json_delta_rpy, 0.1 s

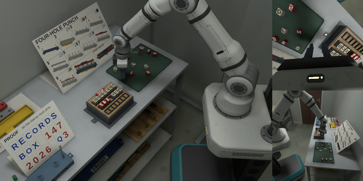R 552 -193 860, 1 0 -100, -5 100 0, 30. Base. Camera 440 863 1948, 3 -66 -75, -100 -5 1

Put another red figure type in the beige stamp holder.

{"arm": {"position": {"x": -10.5, "y": -21.3, "z": -10.7}, "rotation": {"roll": 0.4, "pitch": 0.4, "yaw": -6.3}}}
